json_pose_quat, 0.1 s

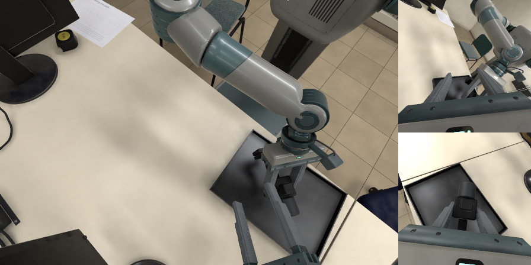R 556 277 89, 33 42 -85, 82 -58 3, 60. L 653 213 204, -60 -66 -44, -71 19 68, 80. Camera 750 116 633, -28 -20 -94, -67 74 4
{"right": {"position": [0.556, 0.277, 0.089], "rotation": [0.113, -0.851, -0.446, -0.253], "gripper": 0.060}, "left": {"position": [0.653, 0.213, 0.204], "rotation": [0.527, 0.638, -0.562, -0.010], "gripper": 0.080}}

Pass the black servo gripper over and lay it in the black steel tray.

{"right": {"position": [0.556, 0.280, 0.081], "rotation": [0.124, -0.859, -0.432, -0.245], "gripper": 0.050}}
